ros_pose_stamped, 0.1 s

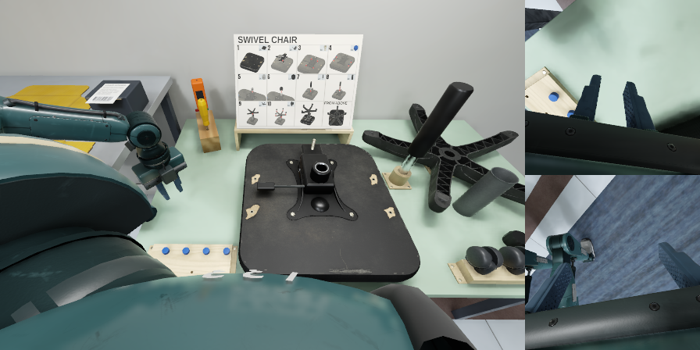R 267 -422 251, -1 0 -100, 0 -100 0, 110. L 284 453 102, 0 0 -100, 97 -23 0, 30. Base. Head 32 48. Camera 96 41 586, 57 35 -74, 52 -85 0
right_pose: {position: {x: 0.2673, y: -0.4222, z: 0.2507}, orientation: {x: 1.000, y: -0.001, z: -0.005, w: 0.000}}
right_gripper: {position: 0.1100}
left_pose: {position: {x: 0.2842, y: 0.4526, z: 0.1023}, orientation: {x: -0.785, y: -0.619, z: -0.001, w: 0.002}}
left_gripper: {position: 0.0298}
base: {forward: 0.0000, left: 0.0000, turn_left: 0.000}
head: {pan: 0.552, tilt: 0.837}

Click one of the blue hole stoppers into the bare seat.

left_pose: {position: {x: 0.2844, y: 0.4528, z: 0.1024}, orientation: {x: -0.785, y: -0.619, z: -0.001, w: 0.003}}
base: {forward: 0.0031, left: -0.0047, turn_left: 0.009}
